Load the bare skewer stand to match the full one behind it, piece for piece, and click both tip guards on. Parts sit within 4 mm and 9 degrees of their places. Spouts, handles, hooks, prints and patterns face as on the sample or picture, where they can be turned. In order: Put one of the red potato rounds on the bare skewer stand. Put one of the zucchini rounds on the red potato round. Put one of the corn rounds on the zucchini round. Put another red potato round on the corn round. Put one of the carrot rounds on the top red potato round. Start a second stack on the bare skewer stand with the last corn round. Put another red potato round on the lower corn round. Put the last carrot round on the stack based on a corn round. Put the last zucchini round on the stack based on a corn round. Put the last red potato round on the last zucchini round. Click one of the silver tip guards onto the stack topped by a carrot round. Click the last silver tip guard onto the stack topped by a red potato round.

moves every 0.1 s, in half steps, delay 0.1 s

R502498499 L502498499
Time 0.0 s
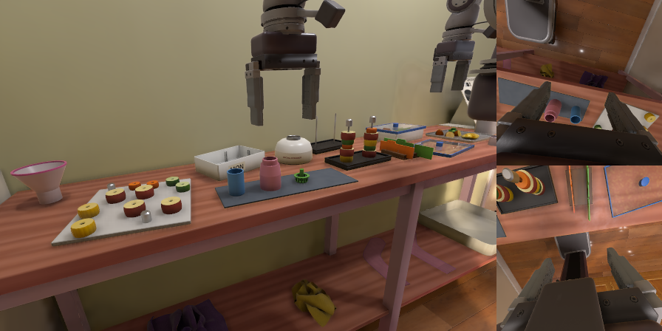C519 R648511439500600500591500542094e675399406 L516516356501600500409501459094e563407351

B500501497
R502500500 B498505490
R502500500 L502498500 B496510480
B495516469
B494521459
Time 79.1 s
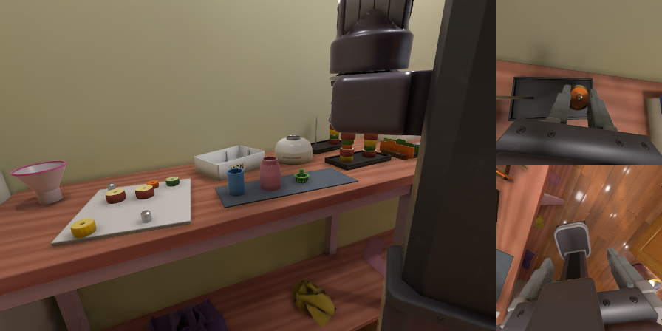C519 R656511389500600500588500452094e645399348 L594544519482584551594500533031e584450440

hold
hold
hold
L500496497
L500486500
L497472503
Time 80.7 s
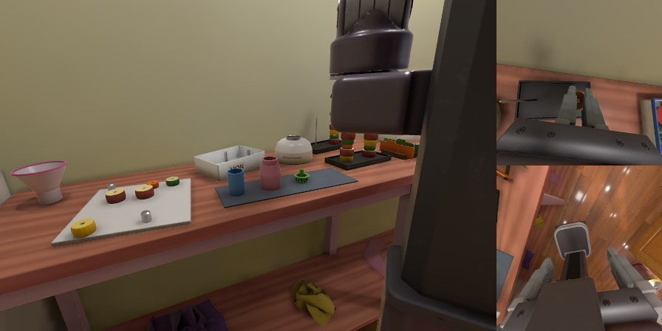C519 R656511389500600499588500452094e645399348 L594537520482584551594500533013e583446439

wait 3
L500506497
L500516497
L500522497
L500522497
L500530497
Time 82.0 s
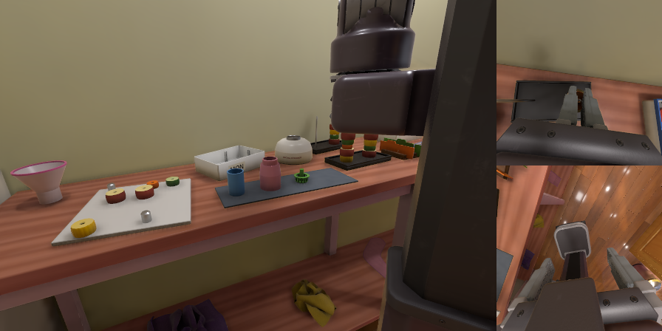C519 R656511388500600500588500452094e645399348 L594540520482583553594500533013e584449440

L498514499
L500504497
L500496497
L500494497
hold
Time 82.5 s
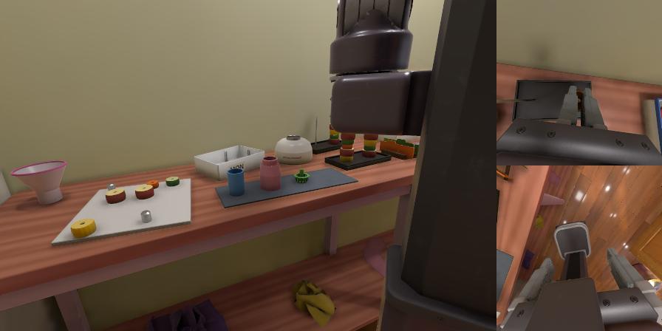C519 R656511390500600499588500452094e645399348 L594540520482584551594501533013e584448440

hold
hold
hold
hold
L501498498500500500540
L500496497500500500540
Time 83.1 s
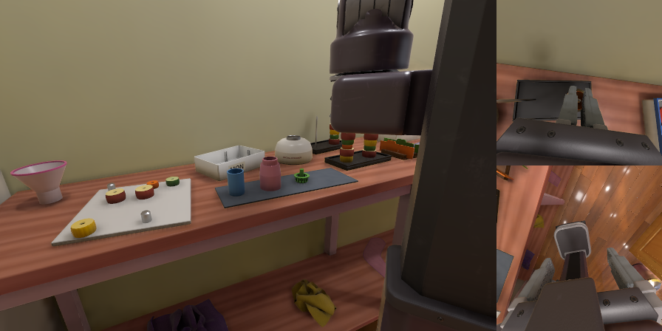C519 R656511389500600499588500452094e645399348 L594540520482584551594500533013e583447440

L500496497500500500540
L498498499500500500510
hold
hold
hold
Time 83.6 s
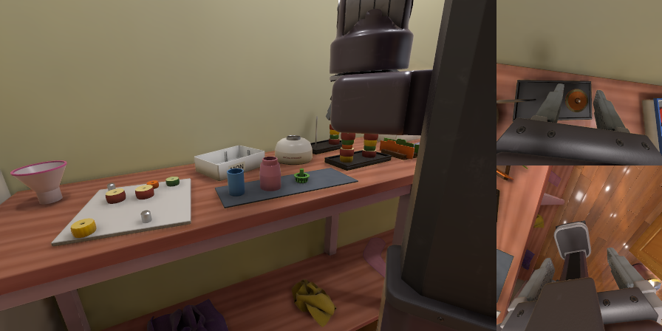C519 R656511389500600499588500452094e645399348 L594540520482584551594500533053e583447440

hold
hold
hold
L501488493
L504468485
L506444474
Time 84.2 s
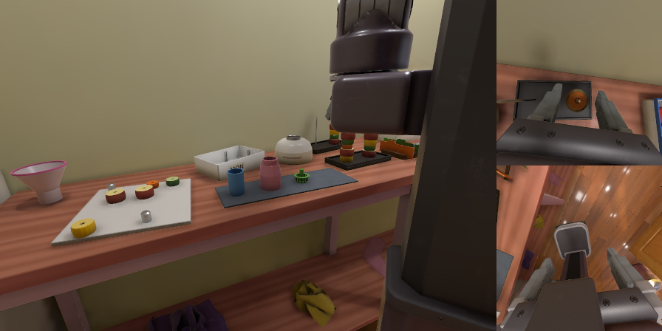C519 R656511389500600499588500452094e645399348 L594539520482584551594500533058e583446440

L506420464500498500500
L488420449500492500500
L459440433500484500500
L435468424500480500500
L418492423500476500500
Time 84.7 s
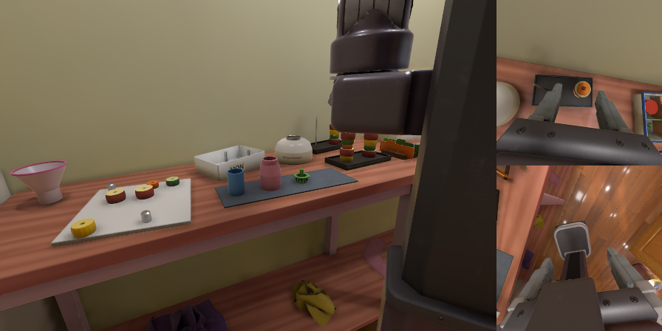C519 R656511389500600499588500452094e645399348 L591522509479584551592500538058e581429431

L410506424499474502500
L408510426499474502500
L410510424499474502500
L411510423498472499500
L409510421498470499500
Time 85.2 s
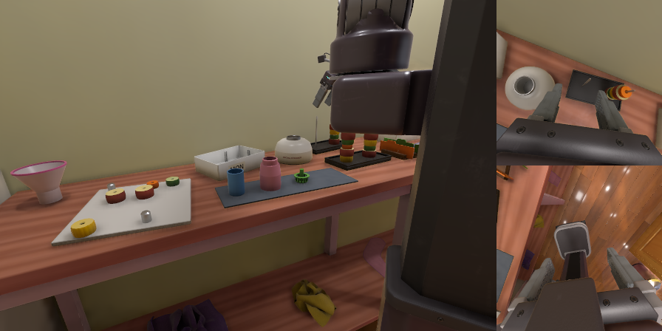C519 R656511389500600499588500452094e645399348 L569523490469584545582500557058e573419423

L408510423499470502500
Re500502500 L408510423499470502500e468486489
L410510424499468502500
L411510423499468502500
L409510421499468502500
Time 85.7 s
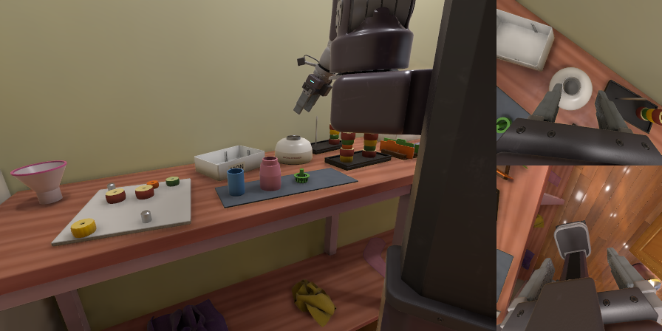C519 R656511389500600499588500452094e645399348 L547525473460584536567500575058e564414418

L409508421500466500500
L408508420500466500500
L409510421499466502500
L409510421499466502500
L411508420499466502500
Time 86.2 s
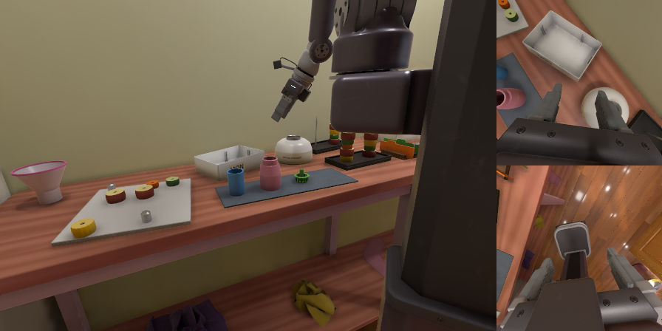C519 R656511389500600499588500452094e645399348 L522528451451584522539500592058e552414414

L412508421500466503500
L412508421500466503500
L412508421499466502500
L412508421499466502500
L412508421499466502500
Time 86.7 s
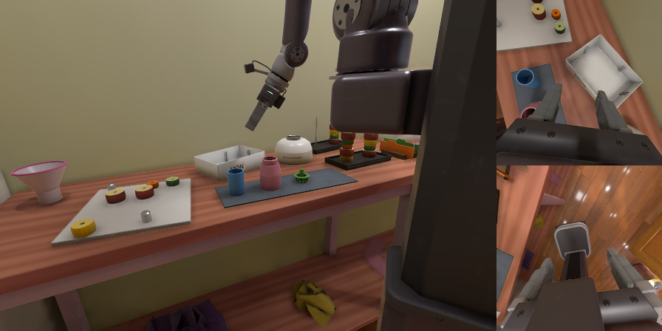C519 R656511389500600499588500452094e645399348 L498530431446584506511500599058e538415408

L412506421499466502500
L412506421499466502500
L413506420499466502500
L413508420499468502500
L415508421500468503500
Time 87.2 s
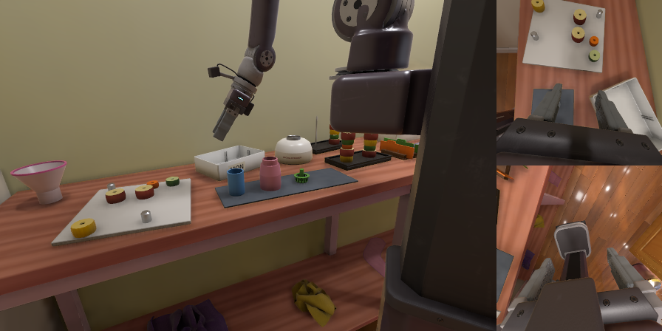C519 R656511389500600500588500452094e645399348 L478533414447584491484500599058e522418402

L414506422500468503500
L415506421499468502500
L415506421499470502500
L414506422499472502500
L415506424499472502500
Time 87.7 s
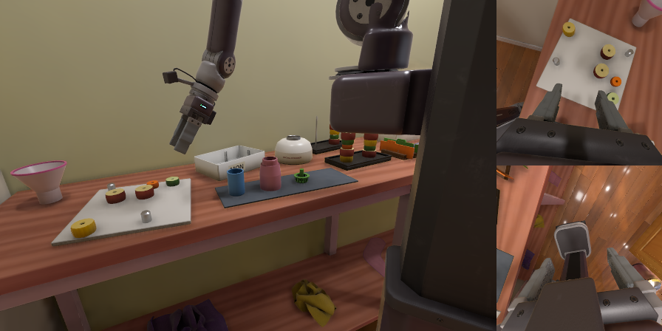C519 R655511389500600500588500452094e645399348 L455535394452584476456500590058e506423393

L416512422499472502500
L417518425499472502500
L418528426500474500500
L421538429502476501500
L426548432500476503500
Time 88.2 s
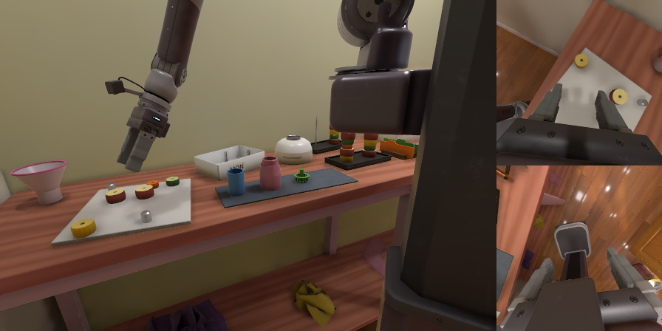C519 R655511389500600500588500452094e645399348 L430541373460584464434501575058e491433384

L432554437499478502500
L443554449499484502500
L458544463
L476528478
L490512490
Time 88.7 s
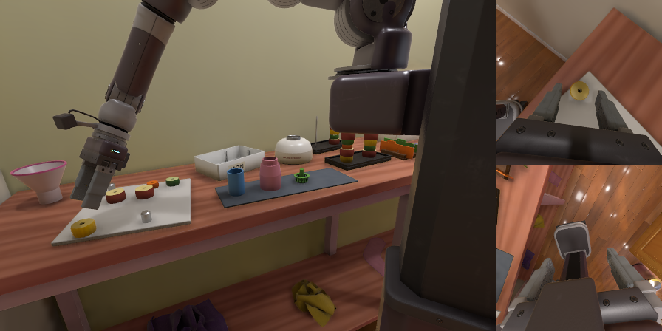C519 R655511389500600500588500452094e645399348 L415553359467584458423501564058e479452377

hold
hold
hold
hold
hold
L503496503
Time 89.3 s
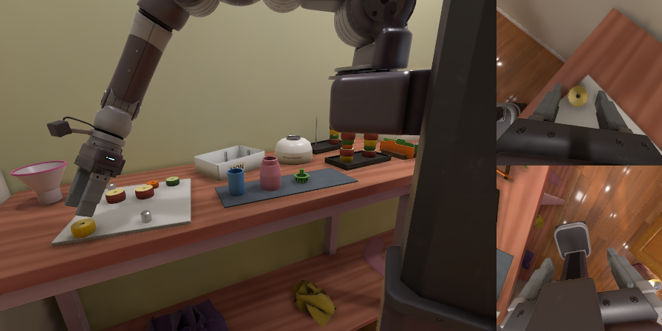C519 R655511389500600500588500452094e645399348 L413556357466584458423500564058e479455377

hold
hold
hold
L501512496
L498526493
L497534495
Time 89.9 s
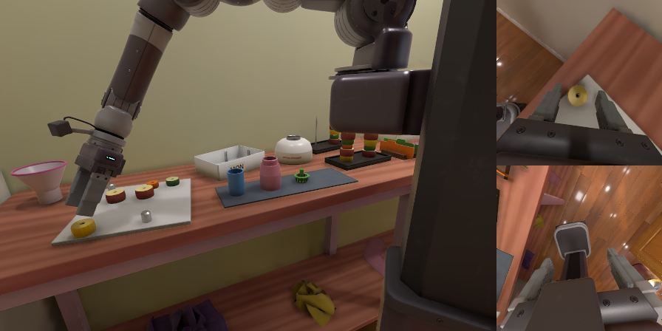C519 R655511389500600500588500452094e645399348 L413556357466584458423500564058e478455377

L498534496
L501532498
L503526500
L503514500
L502504501
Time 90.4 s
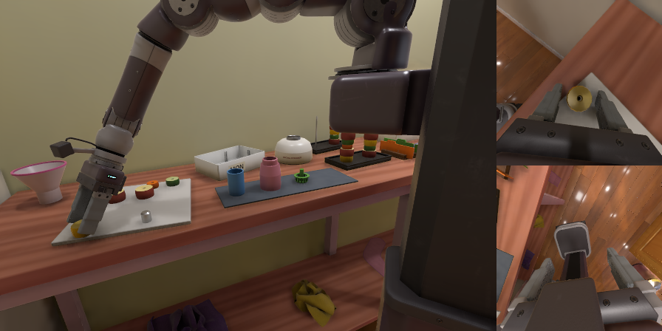C519 R655511389500600500588500452094e645399348 L412566356466584458423500564058e477464376

hold
hold
L503496500500500500460
L503498500500500500460
L503498500500500500460
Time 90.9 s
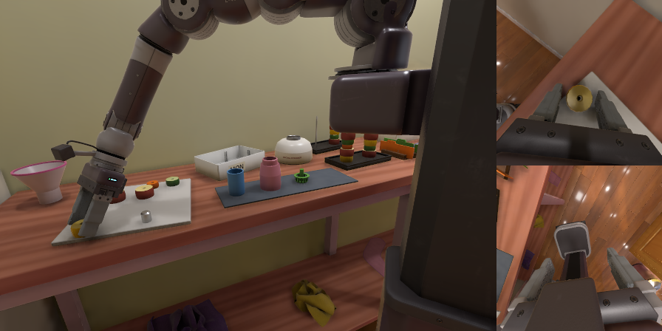C519 R655511389500600500588500452094e645399348 L412567356466584458423500564058e477465376

L503498500500500500490
L503498500500500500490
L503498500500500500490
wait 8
L504478498
L507456501
L516430513500502500500
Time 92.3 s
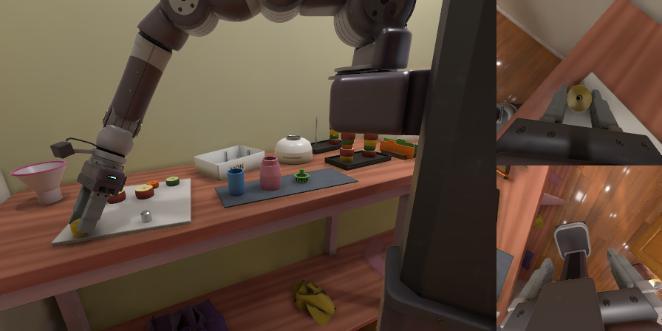C519 R655511389500600500588500452094e645399348 L412565356466584458423500564040e477463376

L530418524500508500500
L547416538500514500500
L559424551500518500500
L569436558500522500500
L573448562498524499500
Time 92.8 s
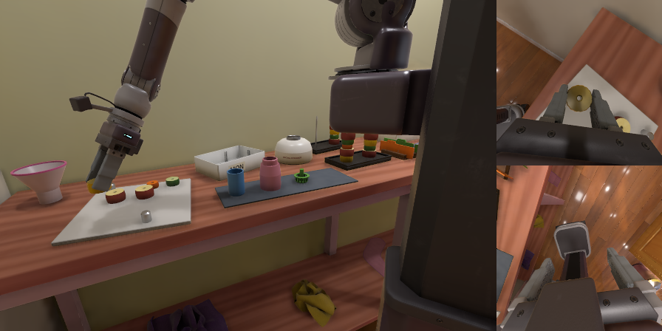C519 R655511389500600500588500452094e645399348 L420546364461584462429500571040e485441380

L577460567498526499500
L581470571501528498500
L583480572501528498500
L583486572501528498500
L583490572500530500500
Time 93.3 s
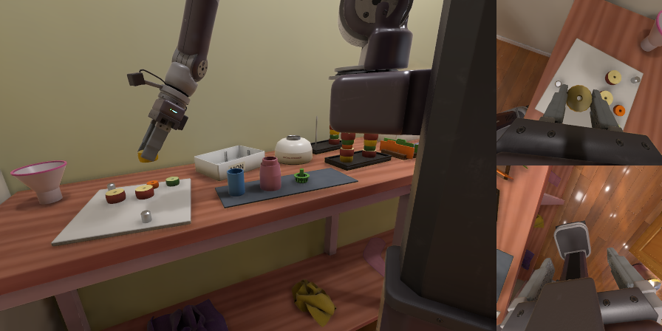C519 R655511389500600500588500452094e645399348 L443536383452584473451500587040e500426387

L585490574500532500500
L585490574501532498500
L585488574501532498500
L585488574501532498500
L585488574501532498500
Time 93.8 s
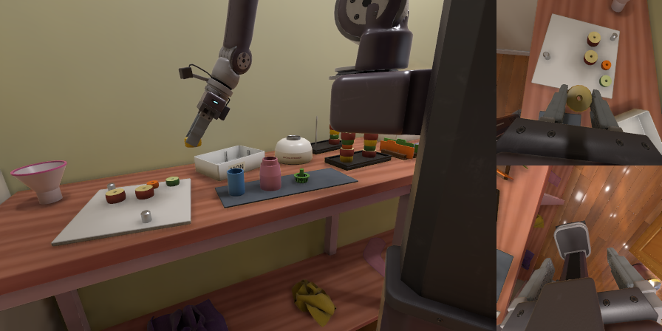C519 R655511389500600500588500452094e645399348 L464533403446583487477500597040e516420394

L585488574500534497500
L585488574501534498500
L583488575501534498500
L585488576501534498500
L586488575501534498500
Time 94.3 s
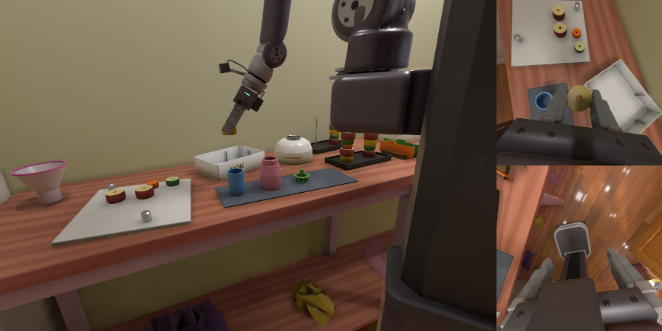C519 R656511389500600500588500452094e645399348 L486530422445584503507500600040e531416400

L586488575501534498500
L586488575501534498500
L586488575500534500500
L585486574501534498500
L587486573501534498500
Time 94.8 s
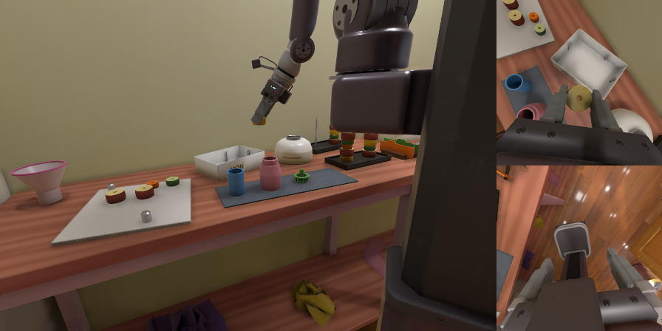C519 R656511389500600500588500452094e645399348 L508527441448584519536501593040e544414405

L587488573501534498500
L587488573501532498500
L587490573501532498500
L586492575501532498500
L586494575501530498500
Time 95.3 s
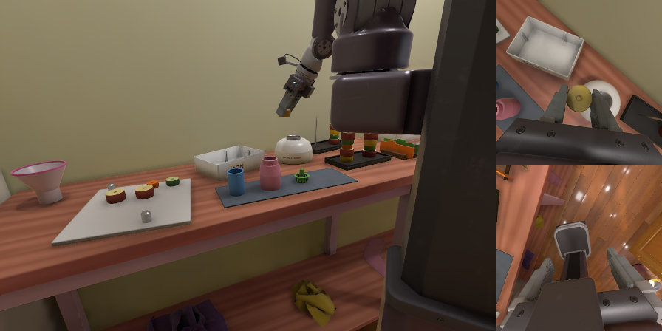C519 R656511389500600500588500452094e645399348 L528525458456584532559501581040e555413410

L587496573501530498500
L589500572501528498500
L589502572501528498500
L587504573500526500500
L587504573500526500500
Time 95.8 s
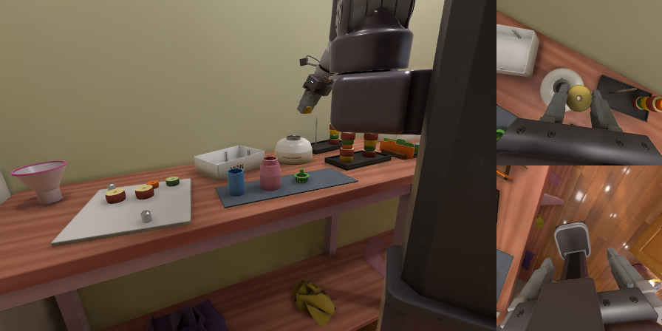C519 R656511389500600500588500452094e645399348 L553525479466584542579501562040e564416418

L585504569501522498500
L579504564501518498500
L564502552
L545500537
L526498519
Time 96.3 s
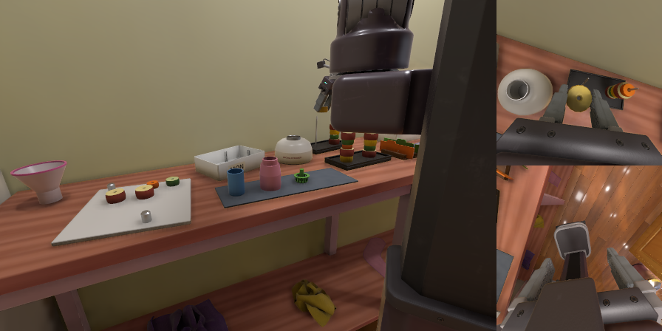C519 R656511389500600500588500452094e645399348 L572527495472584546587501550040e574423427

hold
L501498498
hold
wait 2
L497498497
hold
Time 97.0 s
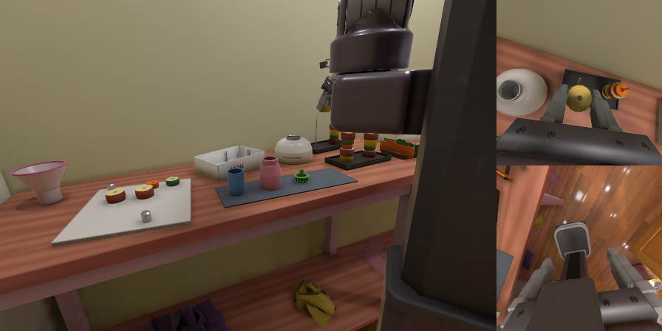C519 R656511389500600499588500452094e645399348 L575527497473584547587500550040e576424428

hold
hold
L490500515
L482502532
L477504538
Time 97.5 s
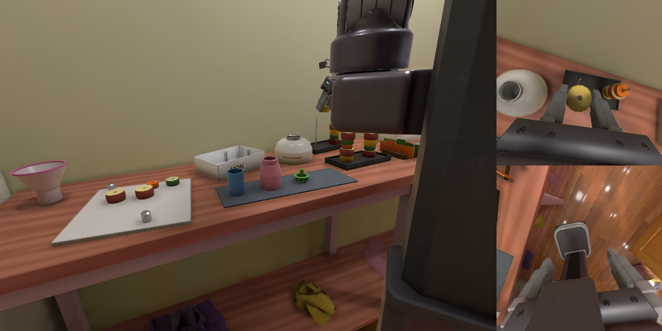C519 R656511389500600500588500452094e645399348 L574527498473584547587501550040e575425429

L479504535
L487508523503500500500
L495516506
L500520497
L500520497
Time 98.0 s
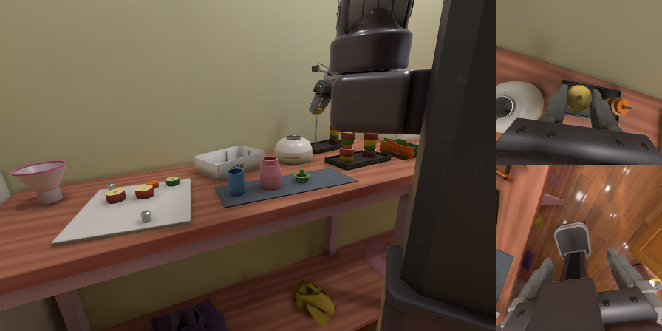C519 R656511389500600499588500452094e645399348 L569530506473584547587500550040e573429433

L501528498
L500542497
L500566497
L500584497
L498590499
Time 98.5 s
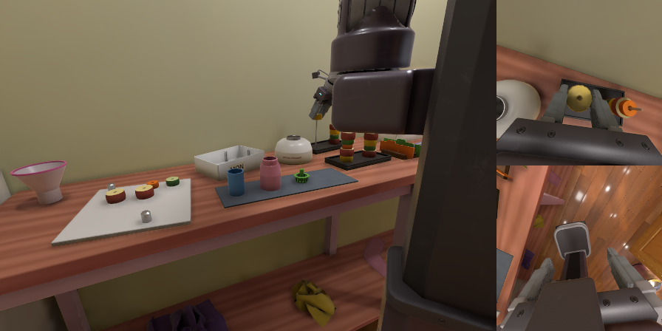C519 R656511388500600500588500452094e645399348 L570536506473583549587500550040e573436436

L498590499
L500590497
L501588498
L500586500
L500580500
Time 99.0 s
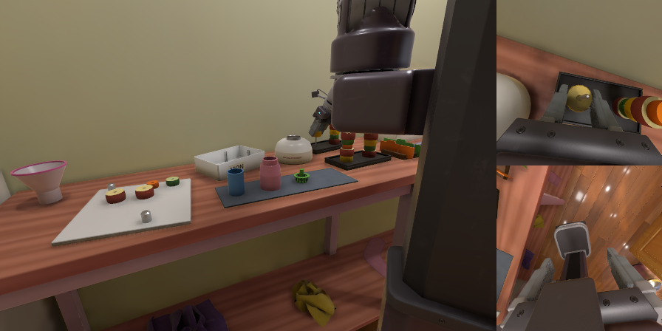C519 R656511389500600500588500452094e645399348 L570554506472583548587500550040e575450440

L500566500
L500552500
L501526498
L500506497
L501500498
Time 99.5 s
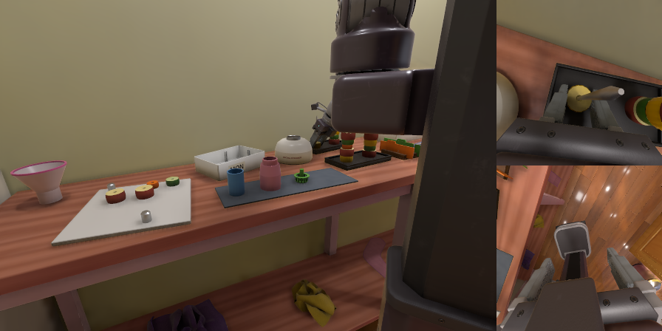C519 R656511389500600500588500452094e645399348 L569566506472583548587500550040e575459442

hold
hold
L500500500500502500521
hold
hold
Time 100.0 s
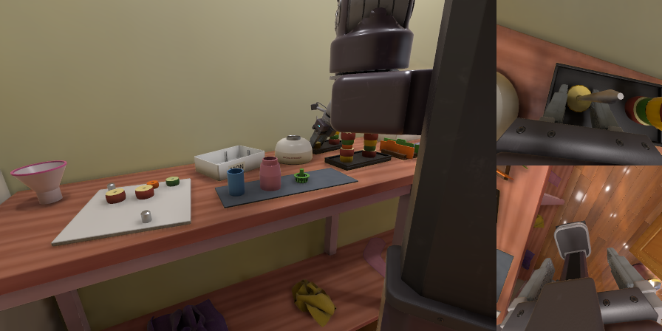C519 R656511389500600500588500452094e645399348 L569566506473584547587500549042e575459442

hold
L501492496
L502476491
L504454488
L508428481
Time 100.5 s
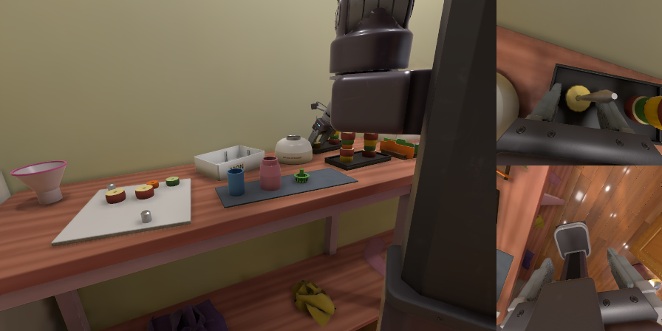C519 R656511389500600499588500452094e645399348 L570564506473584547587500549061e575457441

L512406476
L513394474
L511390473500498500500
L510390472498494499500
L507394469498488499500
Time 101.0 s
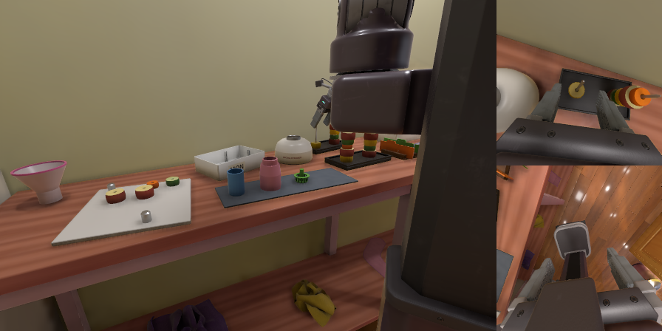C519 R656511389500600499588500452094e645399348 L572541500473584548587500549061e575435433

L482412459499480502500
L450438444499476502500
L424470438498474499500
L408496436498472499500
L401512435499470502500
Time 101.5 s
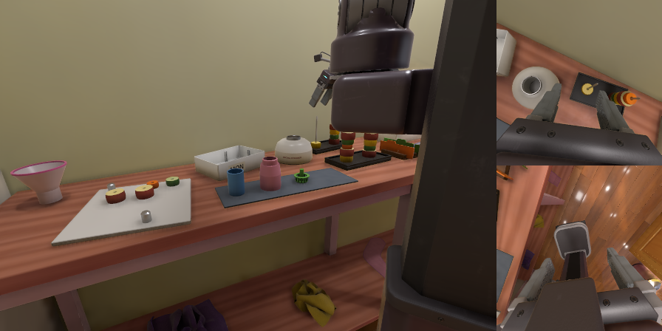C519 R656511389500600499588500452094e645399348 L564521489466584543578499563061e571418422

L401514435499468502500
L401514435499466502500
L402512433499466502500
L402512433499466502500
L402512433500466500500
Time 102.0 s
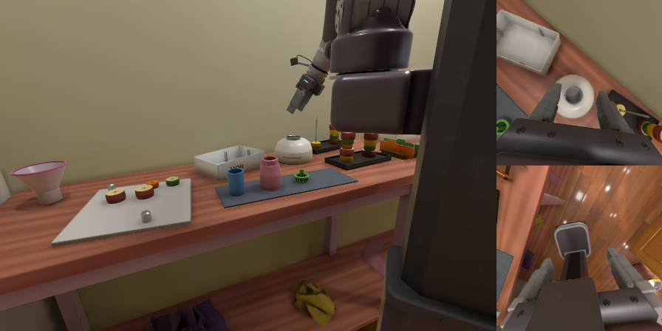C519 R656511389500600499588500452094e645399348 L539525473456584531557500582061e561416419

L400514432502464501500
L402512433500464503500
L403512432499464502500
L403512432499462502500
L403512432499462502500
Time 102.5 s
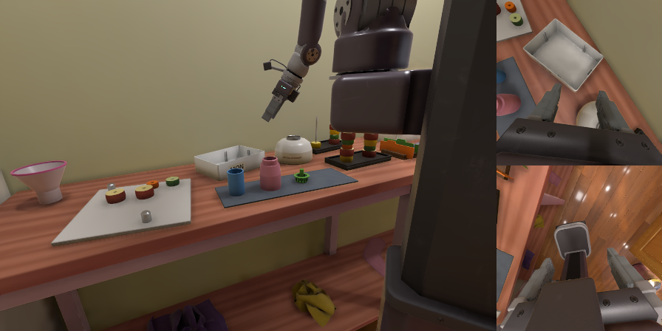C519 R656511389500600499588500452094e645399348 L516528458449584518533500595061e548417417

L403512432500464500500
L403512432500464500500
L405512433499464502500
L406510432500464503500
L406510432500464503500
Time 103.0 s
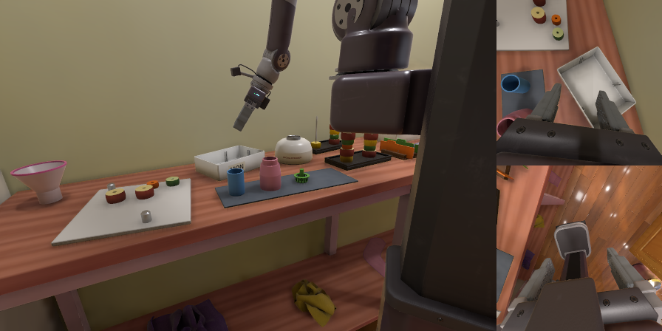C519 R656511389500600500588500452094e645399348 L488532440446584498497500600061e532420414

L406510432499466502500
L406510434499466502500
L406512434499466502500
L406514434500468503500
L409518434500470503500
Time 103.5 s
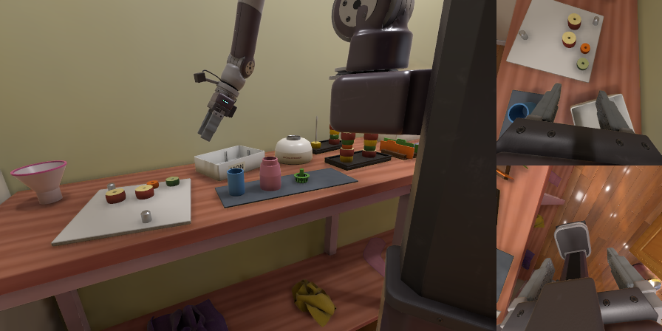C519 R655511389500600500588500452094e645399348 L463535423449584482466500594061e515425410

L411524435500470500500
L412536437500470500500
L416546442500472503500
L422554447500476503500
L431556452499480502500
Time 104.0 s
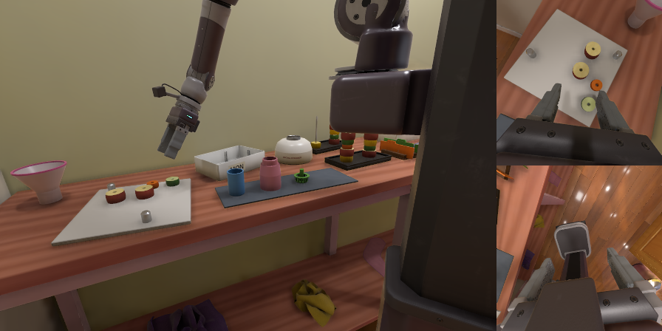C519 R655511389500600500588500452094e645399348 L442543409455584470445500583061e498437405

L446550462499486502500
L463538473
L481520485
hold
L501498498502500501500
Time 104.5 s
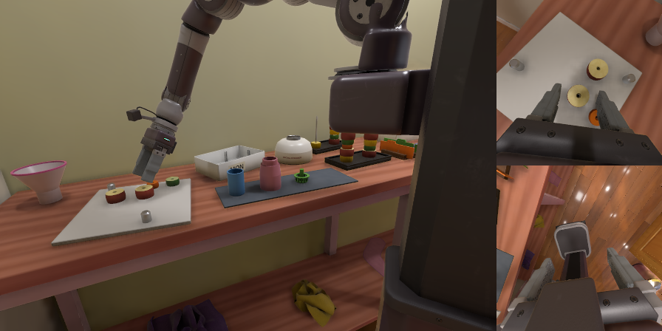C519 R655511389500600500588500452094e645399348 L427556399459584464434501575061e488451401

hold
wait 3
L503498500
hold
hold
L503498500
